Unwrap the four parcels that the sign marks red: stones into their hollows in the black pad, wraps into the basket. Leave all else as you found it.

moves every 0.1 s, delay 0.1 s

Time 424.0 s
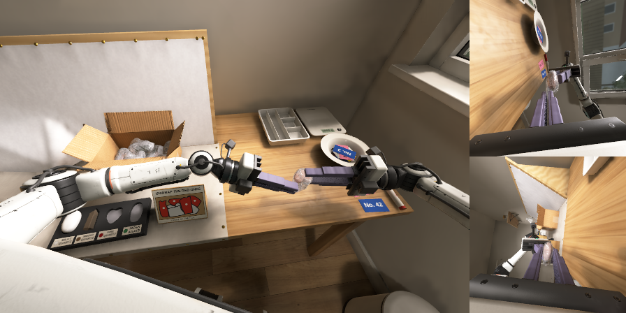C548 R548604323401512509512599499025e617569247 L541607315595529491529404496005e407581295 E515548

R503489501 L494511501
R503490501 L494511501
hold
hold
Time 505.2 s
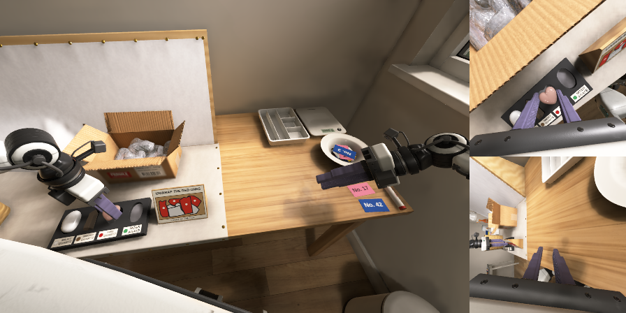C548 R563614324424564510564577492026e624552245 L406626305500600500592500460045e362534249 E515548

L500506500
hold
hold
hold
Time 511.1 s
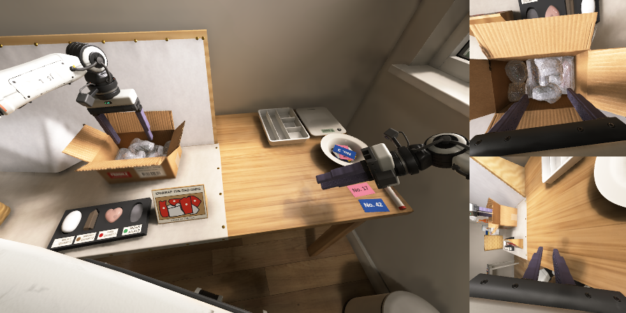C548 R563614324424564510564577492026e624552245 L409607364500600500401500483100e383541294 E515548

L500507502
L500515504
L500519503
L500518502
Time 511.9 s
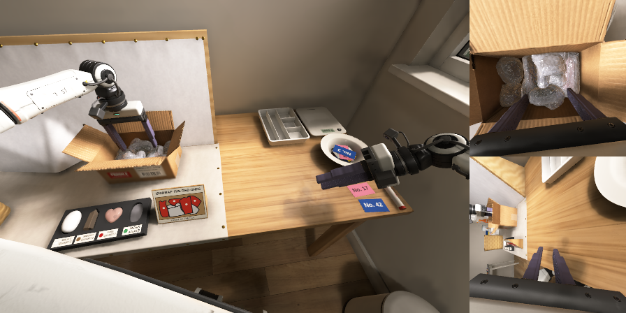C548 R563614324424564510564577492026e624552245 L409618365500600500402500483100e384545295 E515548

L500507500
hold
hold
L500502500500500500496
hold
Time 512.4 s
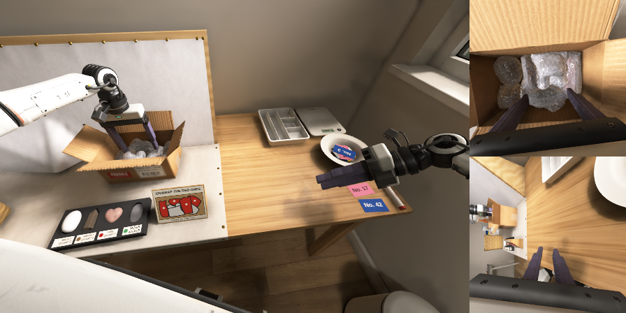C548 R563614324424564510564577492026e624552245 L409620366500600500402500483100e385546295 E515548

L499501500
hold
hold
L500501500500500500496
hold
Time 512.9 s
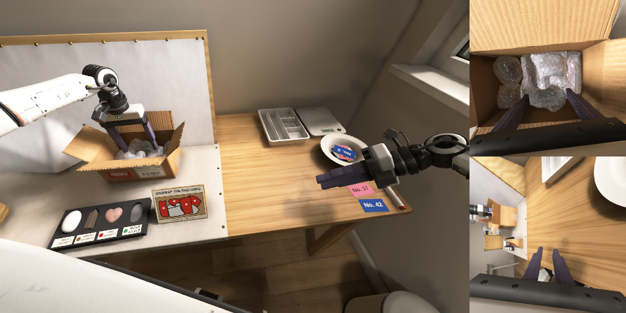C548 R563614324424564510564577492026e624552245 L409620366500600500402500483096e385546295 E515548

L500501500500500500496
hold
L500500500500500500496
hold
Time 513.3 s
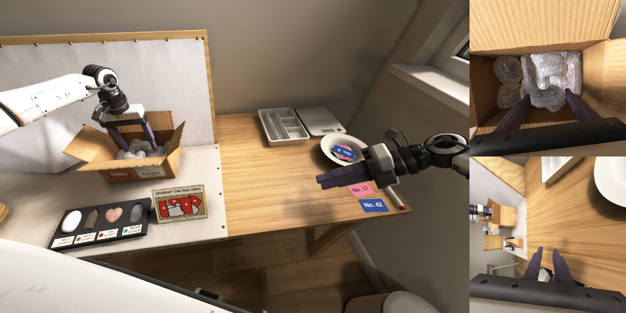C548 R563614324424564510564577492026e624552245 L409620366500600500402500483089e385546295 E515548

L500500500500500500496
hold
L500500500500500500496
hold
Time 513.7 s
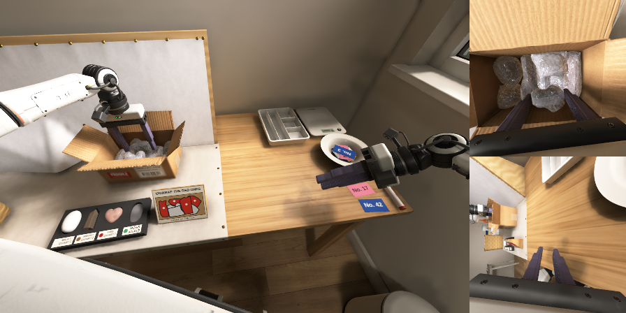C548 R563614324424564510564577492026e624552245 L409620365500600500402500483083e385546295 E515548

L500500500500500500496
hold
L500500500500500500496
hold
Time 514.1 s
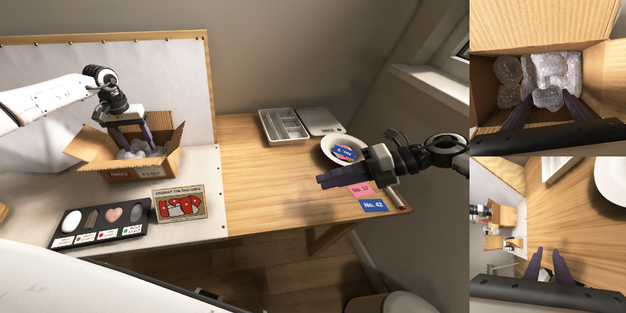C548 R563614324424564510564577492026e624552245 L409620365500600500402500483076e385546295 E515548

L500500500500500500496
hold
L500500500500500500496
hold
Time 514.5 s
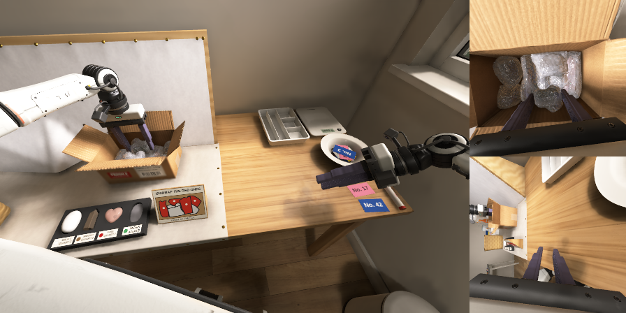C548 R563614324424564510564577492026e624552245 L409620365500600500402500483070e385546295 E515548

L500500500500500500496
hold
L500500500500500500496
hold
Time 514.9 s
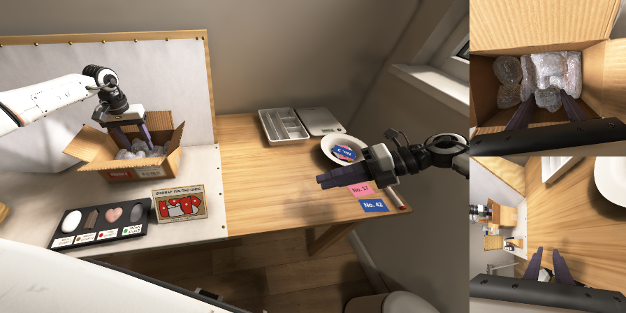C548 R563614324424564510564577492026e624552245 L409620366500600500402500483063e385546295 E515548

L500500500500500500496
hold
L501499500500500500505
L503499500
L504500500
L504500501
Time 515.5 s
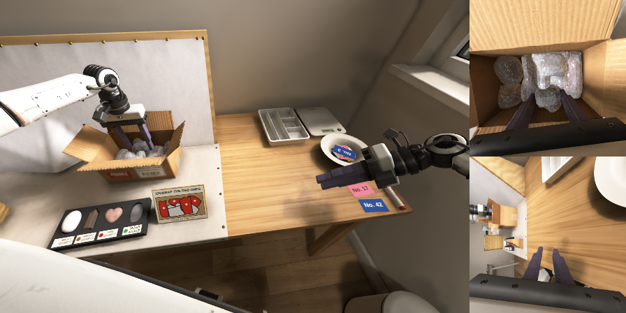C548 R563614324424564510564577492026e624552245 L409620366500600500402500483062e385546295 E515548

hold
hold
hold
hold
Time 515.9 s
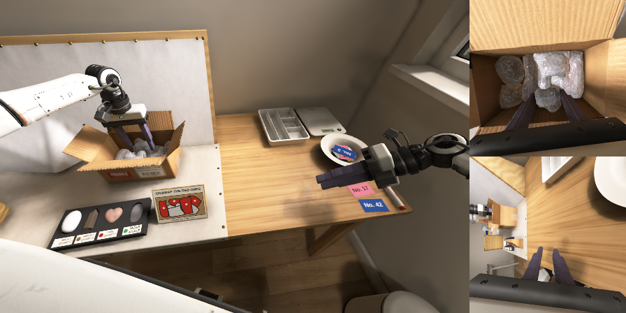C548 R563614324424564510564577492026e624552245 L410620366500600500402500483062e385546295 E515548

hold
hold
hold
L500493500
L500486500
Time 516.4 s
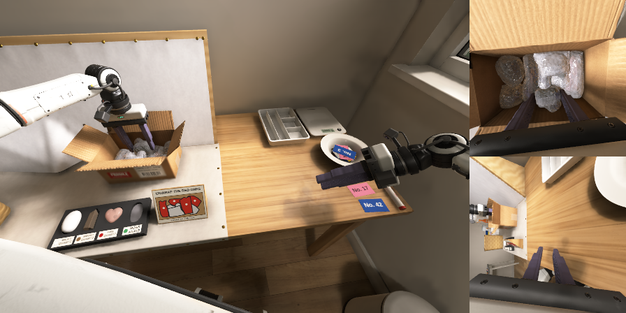C548 R563614324424564510564577492026e624552245 L410620366500600500402500483062e385546295 E515548

L500478500
L500471499
L500462500
L500455500
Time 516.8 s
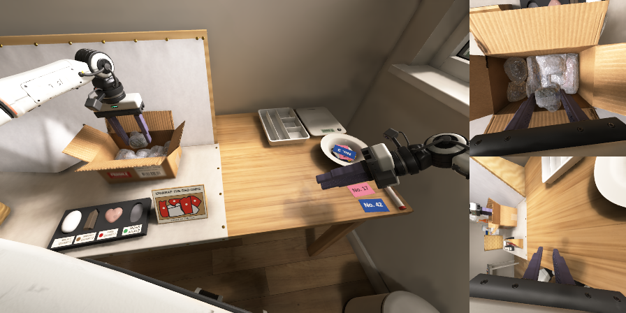C548 R563614324424564510564577492026e624552245 L410609366500600500402500483062e385543295 E515548

L501453499
L504455498500499500500
L519465493500494500500
L536476487500489500500
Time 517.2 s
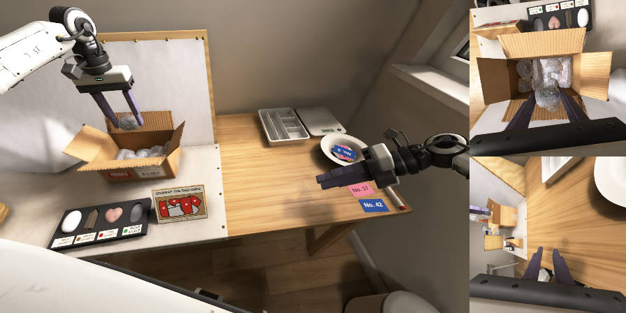C548 R563614324424564510564577492026e624552245 L412589365500600500402500480062e385537296 E515548

L547487483499485500500
L553496480499483500500
L555501479500482500500e512498510
L556500479500481499500
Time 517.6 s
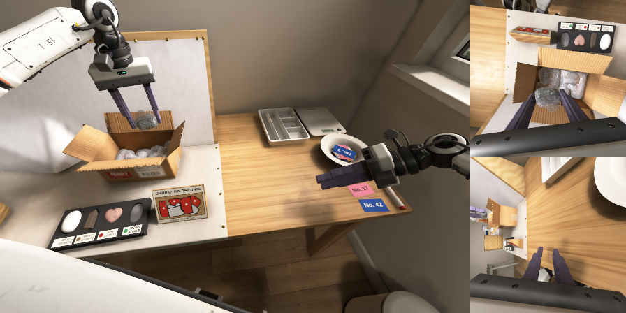C548 R563614324424564510564577492026e624552245 L433585357499600500409499459062e389536299 E515548

L556499478499481499500
L556500479499482499500
L556500479500482499500
L555501479500482500500
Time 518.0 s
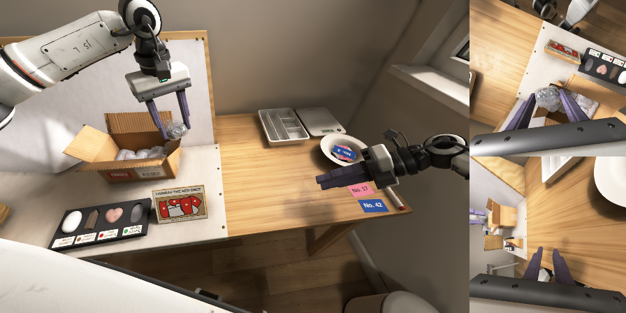C548 R563614324424564510564577492026e624552245 L458585348500600500424500435063e397536305 E515548

L555503480500481500500
L556506481500481499500e536497515
L555513483500483499500
L553519485500485499500
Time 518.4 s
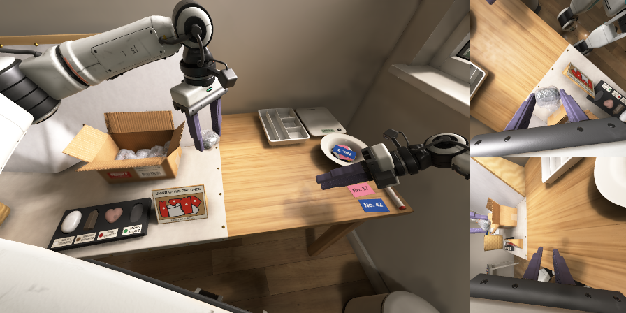C548 R562614324424564510564577492026e624552245 L483587340499600500445500417063e412535313 E515548

L551525487500486499500
L550529488500487499500
L550531489500488499500
L549532489500487500500
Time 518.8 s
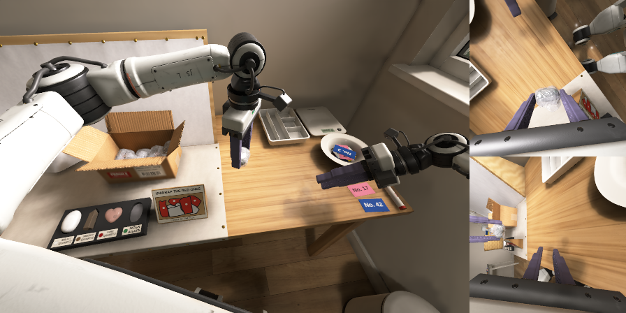C548 R563613324424564510564577492026e624552245 L506598334500600499464499407063e431539317 E515548

L548531490501487500500
L547531490501488499500
L541534491501489499500
L531536494501491499500
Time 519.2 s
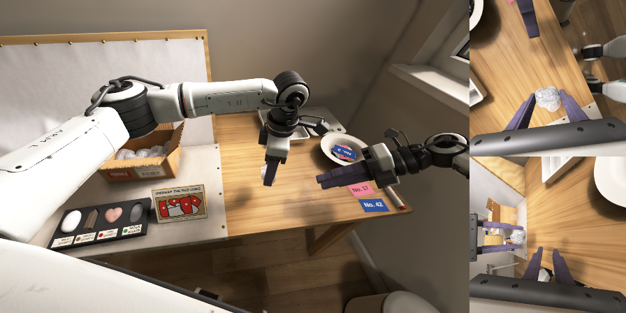C548 R563613324424564510564577492026e624552245 L526613329499600499482499402063e451545317 E515548

L518533497
L506527499
L500515500
hold
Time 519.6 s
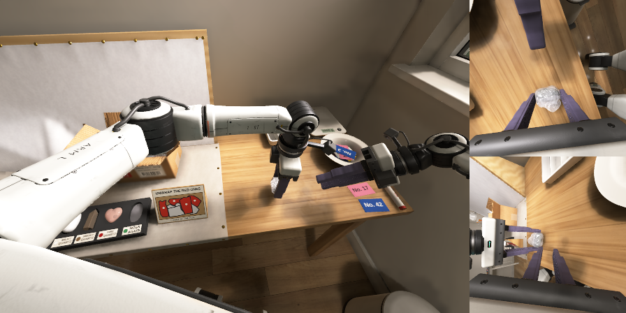C548 R563613324424564510564577492026e624552245 L533626328500600500488500401063e460552314 E515548

hold
L508501501500492500490
L516504502500485500500
L517506501500486500500
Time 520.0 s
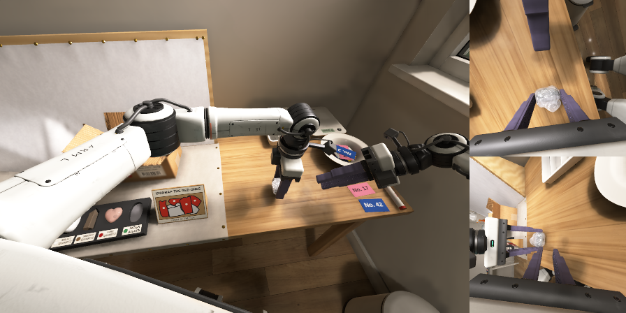C548 R563613324424564510564577492026e624552245 L536627328500600500496500400063e461553313 E515548

L513507501500490500500
L507509501500494500500
L502511501501498500540
L500507499501500499540
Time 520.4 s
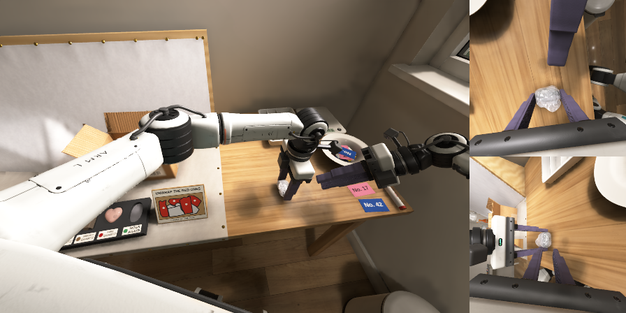C548 R563614324424564510564577492026e624552245 L540630329500600500509500400062e468555310 E515548

L500505497500500500540
L500505496499500500540
L500500495500501500522
hold
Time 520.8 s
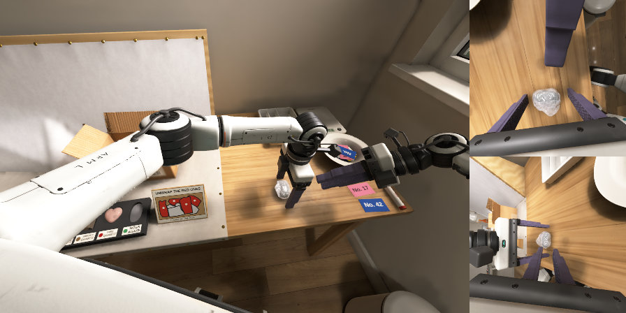C548 R562614324424564510564577492026e624552245 L540632328500600500509500400105e467556310 E515548

L500499499500500499500
L500498501500500492500
L501497501501500484500
L500497501502500479500
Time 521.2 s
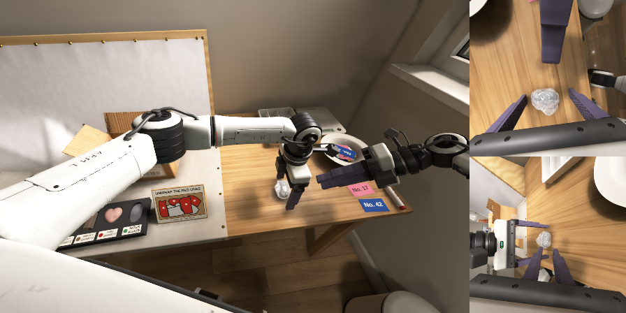C548 R562614324424564510564577492026e624552245 L540631327508600501508500400108e463556312 E515548

L501498500501500477500
L501500500501500477500
L501500500501500478500
L501500499501500478500
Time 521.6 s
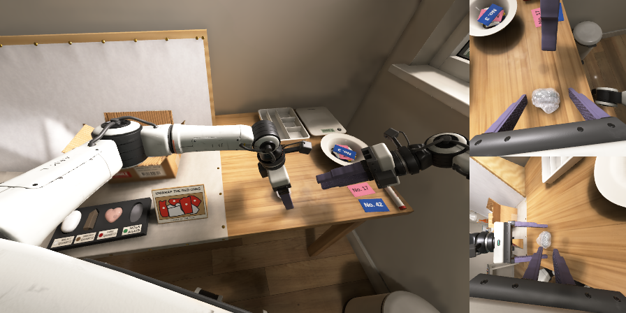C548 R563613324424564510564577492026e624552245 L541631327541591504508500400108e441563313 E515548

L501499500502500477500
L501499500502500478500
L501499500501500479500
L501500500501500481500
